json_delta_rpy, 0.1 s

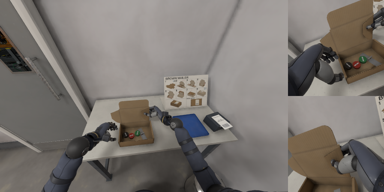R 568 -82 934, 27 84 -47, 96 -21 17, 0, tips 20 44 121, 20 61 126, 4 58 126, -13 56 122, -27 58 109. L 449 118 927, 15 -38 -91, -99 2 -17, 45, tips 15 -16 124, 21 -76 126, 4 -77 125, -13 -77 122, -28 -79 109. Base. Camera 132 -12 1456, 76 -11 -64, -14 -99 0

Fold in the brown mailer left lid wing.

{"left": {"position": {"x": 6.6, "y": 14.1, "z": 5.8}, "rotation": {"roll": -4.0, "pitch": 0.6, "yaw": -0.7}}}
